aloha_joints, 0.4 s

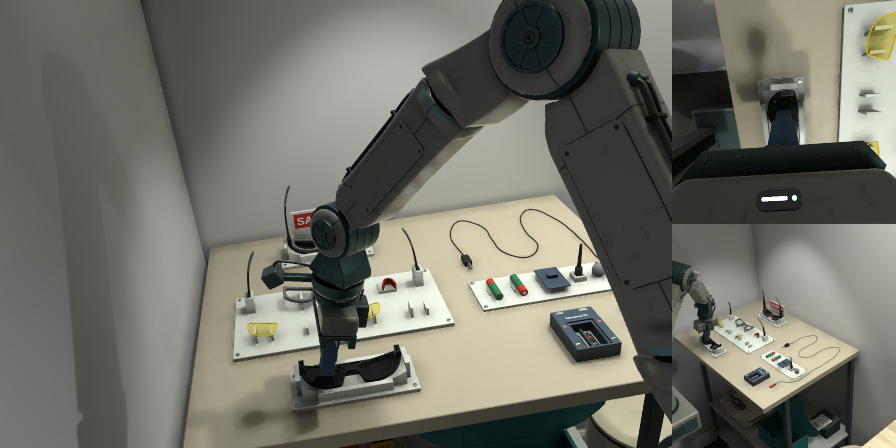R joints -12 33 26 110 -6 32 -53, 464 304 43, 0 22 -98, 100 1 1, 0. Torso joints 511. Camera -210 304 621, 88 -5 -46, -11 -99 -11
[-0.214, 0.580, 0.446, 1.920, -0.107, 0.567, -0.920, 0.00, 0.511]

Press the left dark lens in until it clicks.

[-0.228, 0.601, 0.436, 1.921, -0.115, 0.544, -0.910, 0.00, 0.511]
